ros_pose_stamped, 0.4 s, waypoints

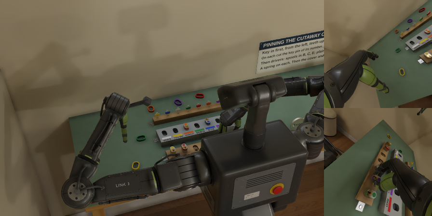R 368 -102 847, 0 -1 -100, -1 100 -1, 14, tips 15 32 124, 24 61 125, 6 61 126, -9 40 59, -21 40 54. L 351 349 1030, 0 0 -100, -100 0 0, 96, tips 15 12 123, 24 -105 124, 6 -106 125, -10 -40 66, -21 -39 59. Base. Camera -745 488 1998, 75 -20 -63, -29 -96 -4
right_pose: {position: {x: 0.3683, y: -0.1023, z: 0.8468}, orientation: {x: 0.003, y: -1.000, z: 0.003, w: 0.000}}
right_gripper: {position: 0.0140}
right_thumb: {thumb_x: 0.0149, thumb_y: 0.0321, thumb_z: 0.1242}
right_index: {index_x: 0.0242, index_y: 0.0608, index_z: 0.1254}
right_middle: {middle_x: 0.0061, middle_y: 0.0614, middle_z: 0.1256}
right_ring: {ring_x: -0.0094, ring_y: 0.0399, ring_z: 0.0590}
right_little: {little_x: -0.0210, little_y: 0.0400, little_z: 0.0536}
left_pose: {position: {x: 0.3515, y: 0.3489, z: 1.0303}, orientation: {x: 0.707, y: -0.707, z: 0.000, w: 0.001}}
left_gripper: {position: 0.0960}
left_thumb: {thumb_x: 0.0151, thumb_y: 0.0123, thumb_z: 0.1230}
left_index: {index_x: 0.0240, index_y: -0.1054, index_z: 0.1244}
left_middle: {middle_x: 0.0059, middle_y: -0.1062, middle_z: 0.1253}
left_ring: {ring_x: -0.0098, ring_y: -0.0400, ring_z: 0.0662}
left_little: {little_x: -0.0212, little_y: -0.0390, little_z: 0.0595}
base: {forward: 0.0000, left: 0.0000, turn_left: 0.000}

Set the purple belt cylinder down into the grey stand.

right_pose: {position: {x: 0.3761, y: -0.1025, z: 0.8937}, orientation: {x: -0.049, y: -0.999, z: 0.003, w: 0.000}}
right_gripper: {position: 0.0001}
right_thumb: {thumb_x: 0.0165, thumb_y: 0.0484, thumb_z: 0.1187}
right_index: {index_x: 0.0224, index_y: 0.0518, index_z: 0.1225}
right_middle: {middle_x: 0.0056, middle_y: 0.0517, middle_z: 0.1217}
right_ring: {ring_x: -0.0104, ring_y: 0.0410, ring_z: 0.0574}
right_little: {little_x: -0.0208, little_y: 0.0405, little_z: 0.0525}
left_pose: {position: {x: 0.3514, y: 0.3488, z: 1.0303}, orientation: {x: 0.707, y: -0.707, z: 0.000, w: 0.002}}
left_thumb: {thumb_x: 0.0150, thumb_y: 0.0120, thumb_z: 0.1231}
left_index: {index_x: 0.0240, index_y: -0.1054, index_z: 0.1243}
left_middle: {middle_x: 0.0060, middle_y: -0.1062, middle_z: 0.1253}
left_ring: {ring_x: -0.0099, ring_y: -0.0399, ring_z: 0.0657}
left_little: {little_x: -0.0207, little_y: -0.0389, little_z: 0.0595}
base: {forward: 0.0002, left: 0.0000, turn_left: 0.000}
